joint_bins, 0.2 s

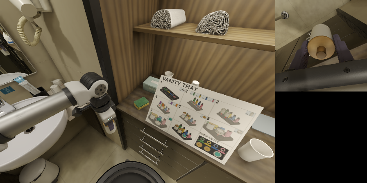R joints -91 107 71 140 65 88 9, 518 79 233, 1 0 -100, 87 50 1, 48. Torso joints 650. Base. Camera 253 -14 649, 74 -12 -67, -16 -99 0

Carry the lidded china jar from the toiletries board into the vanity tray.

128 128 128 128 128 128 128 95 128 163 142 151
